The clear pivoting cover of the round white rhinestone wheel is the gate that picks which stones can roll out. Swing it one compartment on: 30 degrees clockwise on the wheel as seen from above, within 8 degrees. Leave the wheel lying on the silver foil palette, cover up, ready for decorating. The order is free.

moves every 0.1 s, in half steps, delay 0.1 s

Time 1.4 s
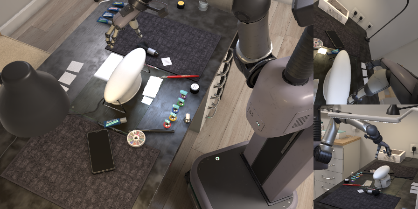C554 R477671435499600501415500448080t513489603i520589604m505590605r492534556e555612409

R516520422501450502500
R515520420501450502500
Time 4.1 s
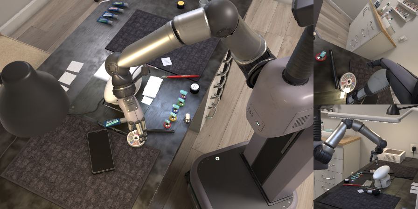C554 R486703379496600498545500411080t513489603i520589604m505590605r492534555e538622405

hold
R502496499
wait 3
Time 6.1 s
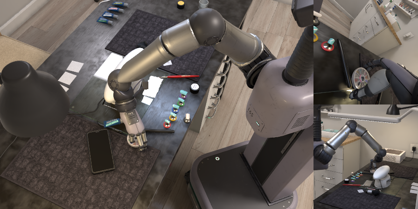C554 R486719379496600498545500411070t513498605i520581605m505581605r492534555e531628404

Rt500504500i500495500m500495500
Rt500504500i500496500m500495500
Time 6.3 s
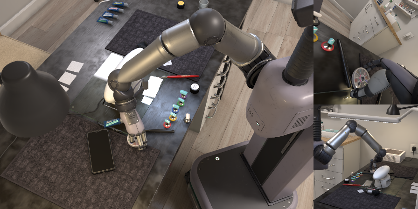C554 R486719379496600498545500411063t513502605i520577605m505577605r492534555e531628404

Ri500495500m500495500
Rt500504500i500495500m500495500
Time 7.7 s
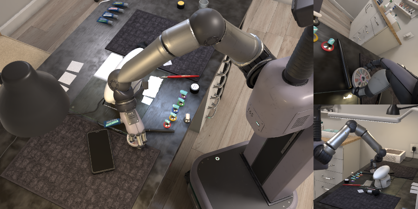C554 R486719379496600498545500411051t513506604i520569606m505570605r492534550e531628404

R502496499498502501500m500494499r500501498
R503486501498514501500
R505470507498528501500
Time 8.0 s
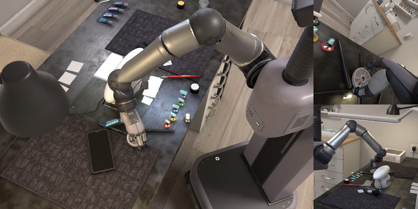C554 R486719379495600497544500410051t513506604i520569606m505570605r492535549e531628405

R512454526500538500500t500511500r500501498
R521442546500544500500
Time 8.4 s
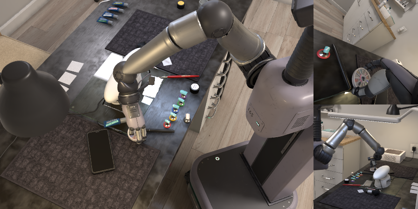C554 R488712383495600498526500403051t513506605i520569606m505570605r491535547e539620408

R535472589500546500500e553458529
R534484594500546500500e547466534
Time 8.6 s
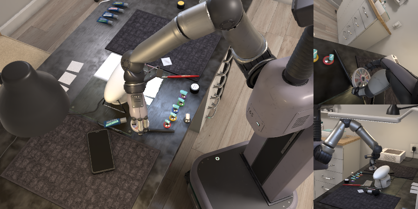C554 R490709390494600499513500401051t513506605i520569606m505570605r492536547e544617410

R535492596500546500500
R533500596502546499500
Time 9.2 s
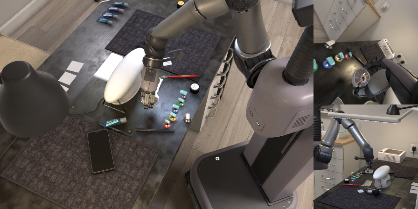C554 R498709413494600501475499403051t513506605i520569606m505570605r492536547e550612419

R515532588502532499500e466516493
R508532580e457518510
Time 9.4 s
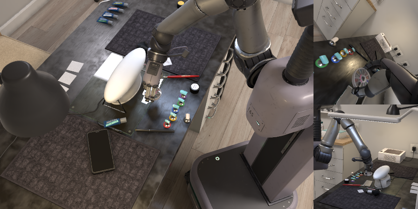C554 R500712423495600501461499408051t513506605i520569606m505570605r492536547e548613419

R502532563e456518525
R496530548e462516531
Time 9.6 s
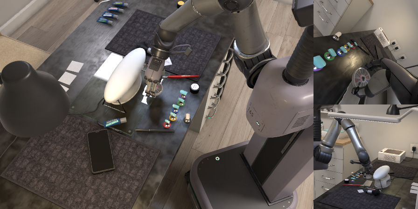C554 R500714427495600501459499409051t513506605i520569606m505570605r492536547e545614420

R496520529
R498510513
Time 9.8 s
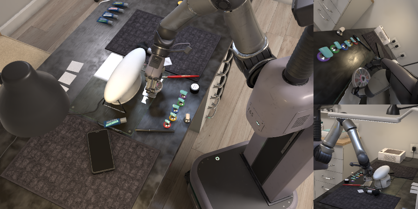C554 R500716431495600502459499409051t513506605i520569606m505570605r492536547e542615423

hold
hold
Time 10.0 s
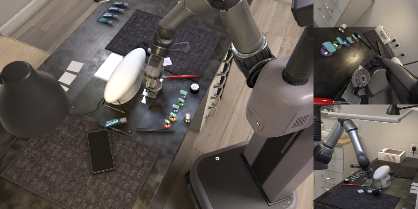C554 R499717433495600502459500409051t513506605i520569606m505570605r492536547e542615423

hold
R499502498
R496504501
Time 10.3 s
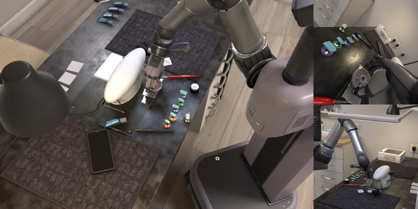C554 R499717433495600502459500409051t513506605i520569606m505570605r492536547e542615423

R494508502500502500500
R493510505
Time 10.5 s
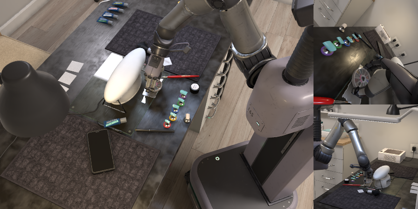C554 R499717433495600502459500409051t513506605i520569606m505570605r492536547e541616424

R494510502
R498510501
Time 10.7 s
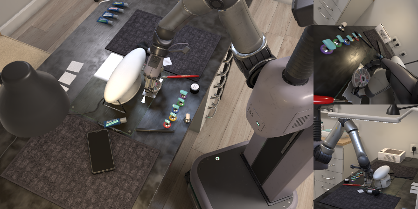C554 R498719433495600502458500409051t513506605i520569606m505570605r492536547e540616424

R499512498
R502512499
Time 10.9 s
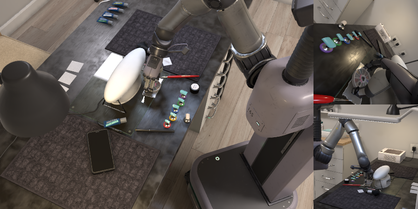C554 R498719433495600502458500409051t513506605i520569606m505570605r492536547e539617425

R502498499
Rt500513499i500494499m500493499r500501500
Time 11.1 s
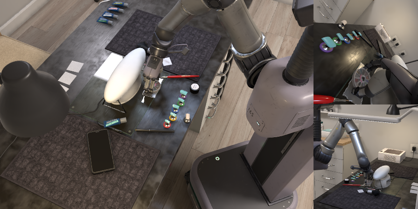C554 R498719433495600502458499409051t513506605i519569606m505570605r492536547e539617425

hold
hold
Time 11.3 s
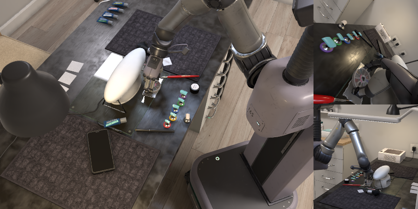C554 R498719433495600502458500409051t513506605i520569605m505570605r491536547e540616425

hold
hold
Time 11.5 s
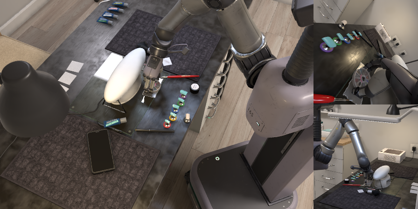C554 R498719433495600502458500409051t513506604i520569605m505570605r491536547e540616425

R499496498t500512500
Rt500506501i500499501m500498500r500499502
R499494498t500497501i500508501m500506500r500497505
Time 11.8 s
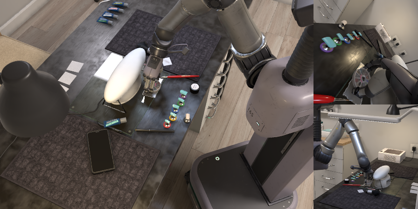C554 R498719433495600502458500409051t513506605i520569605m505570605r492536547e540616425

R501494497t500492500i500510500m500511500r500499506
R501488497t500491499i500510499m500510499r500499505
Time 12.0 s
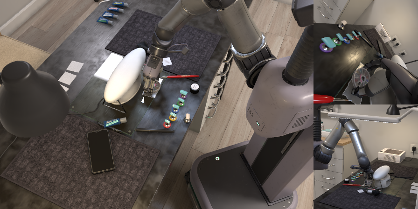C554 R498719433495600502458500409060t513503605i520576606m505576605r492534551e540616425

R502482495t500494499r500500504
R500480483503500503500m500502500
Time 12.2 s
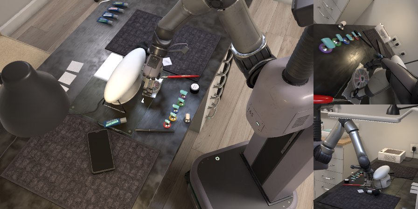C554 R498717433495600502458500409071t513497604i520581605m505582605r492534555e541616424

R502482470505500507500
R501488461506500511500
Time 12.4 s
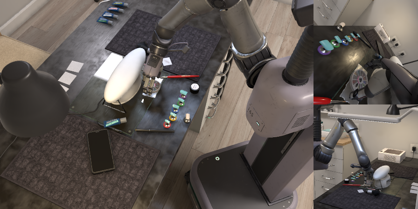C554 R498716431494600503458500409072t513497604i520581605m505582605r492534555e543615422

R499494462504500511500
R500498472
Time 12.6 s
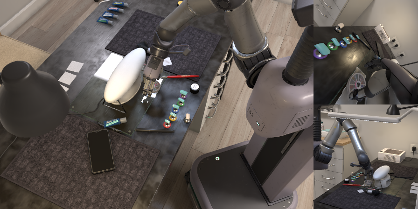C554 R498715428491599505458500409072t513497604i520582605m505582605r492534555e545614421

R499500481502500506500
hold
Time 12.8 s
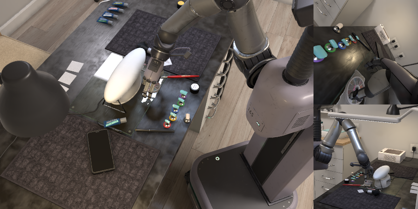C554 R498715427489599505458500409072t513497604i520582605m505582605r492534555e546614420

hold
hold
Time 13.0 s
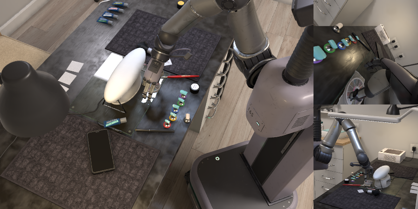C554 R498715426488599506458500409072t513497604i520582605m505582605r492534555e546613420

hold
R499504496499498498500e490506495
R498510494
R496514495
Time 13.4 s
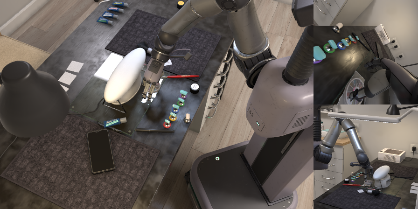C554 R498716426489599505458500409072t513497604i520582605m505582605r492534555e545614419

R499512496
R502508495
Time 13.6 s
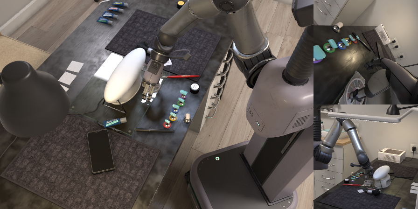C554 R497717426489599505459500409072t512496604i520582605m505582605r492534555e544614420

R504506492
R505506490t501502501
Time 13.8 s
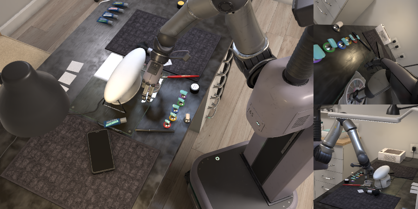C554 R497717425489599505459500409074t511495604i520582605m505582605r492534555e544614419

R506504487t502503501
R506504487t503504501
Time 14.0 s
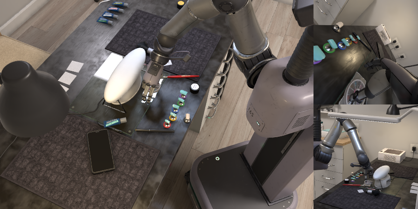C554 R498717425489599506459501409075t510494604i520582605m505582605r492534555e545614419

R504504488t504505501
Rt504506501
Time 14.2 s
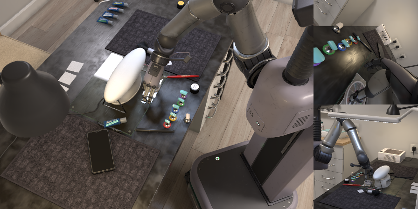C554 R498717424489599506459501409075t511494604i520582605m505582605r492534555e545614418

R501502496
R501496497t504506501
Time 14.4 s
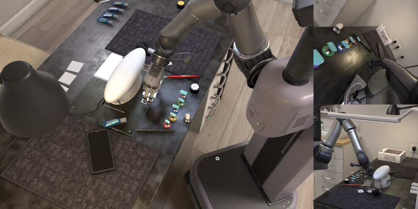C554 R498717423489599506459501409074t512495604i520582605m505582605r492534555e545614418

R502486499t503506501
R505460502t503505501
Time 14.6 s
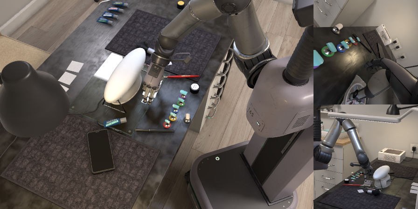C554 R498717423489599506459501409070t514499605i520582605m505582605r492534555e546614418

R512434509e552482479
R528408524t499498500e576476474
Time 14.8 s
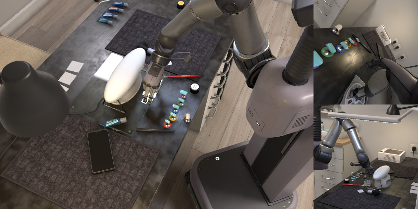C554 R498714423489599505459500409068t515501605i520582605m505582605r492534555e549613417

R545400541t498496499e585476477
R552410549e578480486
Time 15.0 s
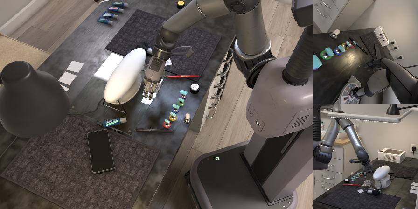C554 R500707425489599505459500409069t514500605i520582605m505582605r492534555e556611415

R551432545e557488486
R534458530e532496488
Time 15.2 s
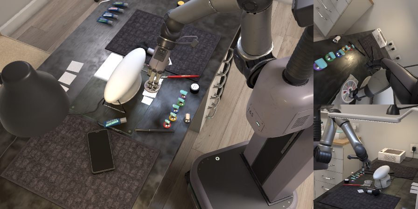C554 R505699429488599505459500409071t513498604i520582605m505582605r492534555e562609414

hold
hold
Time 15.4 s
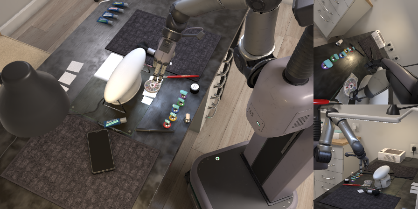C554 R507696432489599505459500409072t513497604i520582605m505582605r492534555e563609413

hold
hold
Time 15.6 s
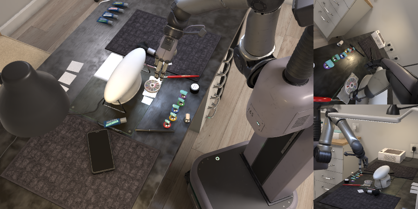C554 R508696432489599505459500409072t513497604i520582605m505582605r492534555e564609413

hold
hold
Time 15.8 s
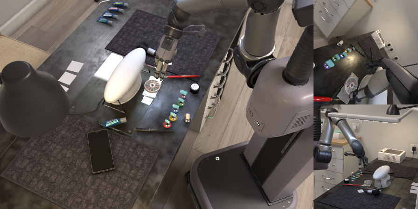C554 R508696432489599505459500409072t513497604i520582605m505582605r492534555e564609413

R499500498
hold
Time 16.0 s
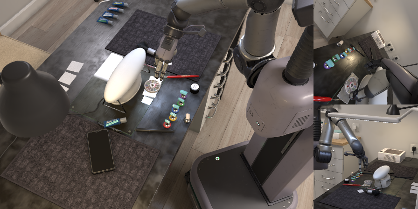C554 R508696432489599505459500409072t513497604i520582605m505582605r492534555e563609412

hold
hold
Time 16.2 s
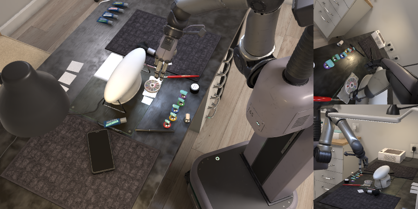C554 R508696432489599505459500409072t513497604i520582605m505582605r492534555e563609413

hold
